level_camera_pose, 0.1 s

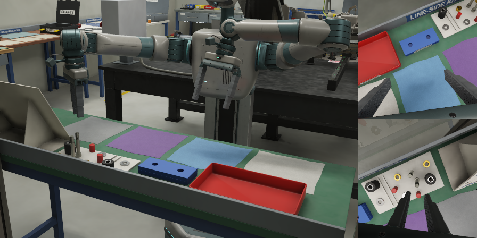R -356 465 1348, 1 100 1, -53 0 85, 32. L 118 412 1337, -26 93 -25, -73 -2 68, 128. Base. Camera 645, 1 34 94, 100 -1 0
R411616587501600501447500585032 L530603584474593475427498568128 B500500500

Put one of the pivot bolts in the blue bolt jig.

R409623585500600500448500585032 L538605592467590472435499576128
